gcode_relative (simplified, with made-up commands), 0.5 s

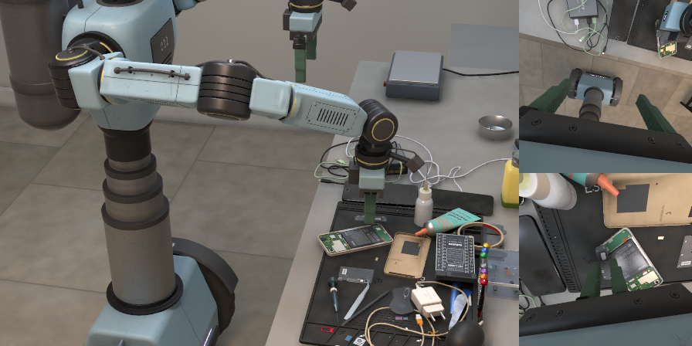R 581 -178 40, 0 1 -100, 10 -99 -1, 16. L 421 -18 285, 0 0 -100, 0 -100 0, 110. Camera 711 -1613 975, -21 84 -50, 97 23 -2

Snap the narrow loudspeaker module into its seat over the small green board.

T1 G91 G1 X17.8 Y-13.1 Z-1.0 A-0.6 B0.4 C-44.1 S14.8
